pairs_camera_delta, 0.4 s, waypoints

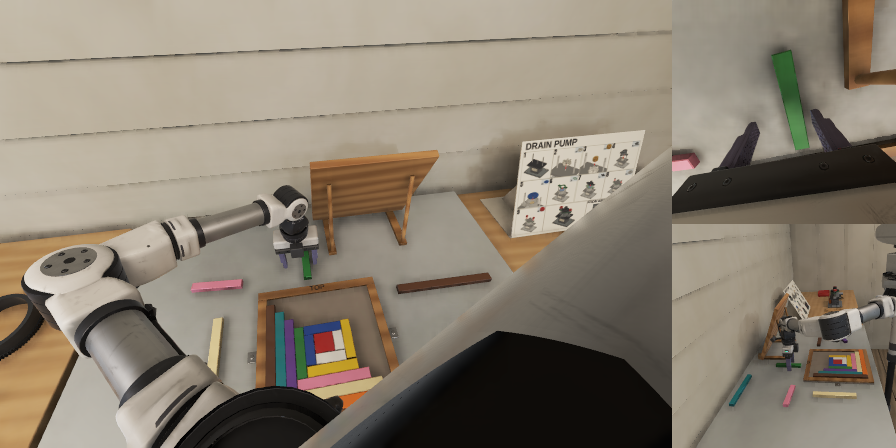R -102 106 768, 0 68 73, 99 -12 10, 72. Base. Camera 657, 0 -68 -73

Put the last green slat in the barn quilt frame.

position x=+0 y=+0 z=+0 grip=-60 | base forward=+0 left=+0 turn_left=+0.0
